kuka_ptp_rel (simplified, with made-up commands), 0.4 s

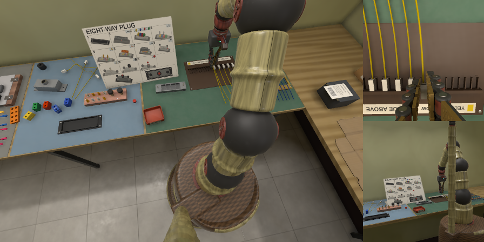R joints 32 12 27 86 1 55 -16, 529 -305 79, 0 1 -100, 28 96 1, 9. Torso joints 29. Base. Camera 30 159 736, 37 -20 -91, -47 -88 0

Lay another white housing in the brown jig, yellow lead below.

PTP_REL {A1 -0.08, A2 1.49, A3 0.62, A4 -0.55, A5 0.03, A6 -1.57, A7 1.77}
GRIP(8.0)
